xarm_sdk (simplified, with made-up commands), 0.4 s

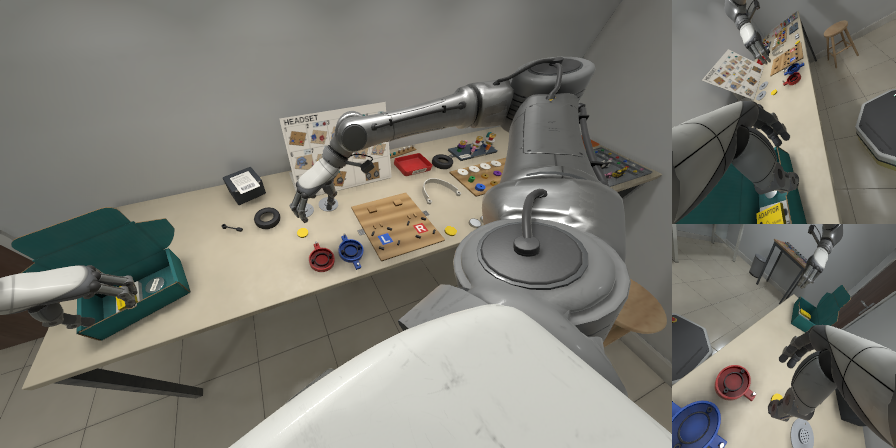R 506 -249 172, 0 1 -100, 14 99 0, 61, tips 12 12 134, 26 90 135, 7 89 135, -11 43 71. L 506 240 175, 0 1 -100, -14 99 1, 51, tips 13 -17 134, 26 -84 135, 7 -84 136, -11 -43 71. Base. Camera 117 -52 629, 54 -36 -76, -56 -83 0
right.set_servo_cartesian([505.9, -249.3, 171.9, 179.7, -0.1, 172.0])
right.set_gripper_position(503)
right.move_thumb(12.2, 11.7, 133.9)
right.move_index(25.7, 89.5, 135.5)
right.move_middle(6.9, 89.1, 135.0)
right.move_ring(-11.0, 43.5, 71.2)
left.set_servo_cartesian([506.4, 240.0, 174.7, 179.5, 0.1, -171.9])
left.set_gripper_position(422)
left.move_thumb(13.0, -16.7, 134.1)
left.move_index(26.0, -84.3, 135.1)
left.move_middle(6.9, -84.4, 135.6)
left.move_ring(-10.6, -43.4, 71.0)
base.move(0.0, 0.0, 0.0)

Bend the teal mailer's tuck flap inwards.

right.set_servo_cartesian([507.2, -243.7, 172.6, 180.1, -0.1, 172.0])
right.set_gripper_position(505)
right.move_thumb(11.8, 12.1, 133.9)
right.move_index(25.7, 90.0, 135.4)
right.move_middle(6.9, 89.3, 135.0)
right.move_ring(-11.1, 43.5, 71.3)
left.set_servo_cartesian([507.6, 245.6, 172.3, 179.9, -0.1, -171.9])
left.set_gripper_position(423)
left.move_thumb(12.6, -17.0, 134.0)
left.move_ring(-10.6, -44.1, 70.6)
base.move(16.1, 89.2, 0.6)
